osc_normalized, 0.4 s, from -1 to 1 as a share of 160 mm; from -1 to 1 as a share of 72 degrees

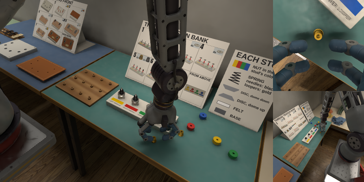R 526 -284 50, -1 0 -100, 65 -76 -1, 30, tips 18 -23 131, 18 23 131, -18 22 131, -18 -23 131. Base. Camera 120 -429 575, 68 40 -62, 55 -84 6

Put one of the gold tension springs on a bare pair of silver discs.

[-0.007, -0.001, -0.045, 0.003, 0.000, -0.052, 0.53, 0.000, 0.000, 0.000, 0.000, 0.000, 0.000, 0.000, 0.000, 0.000, 0.000, 0.000, 0.000, 0.000, 0.000, 0.000]
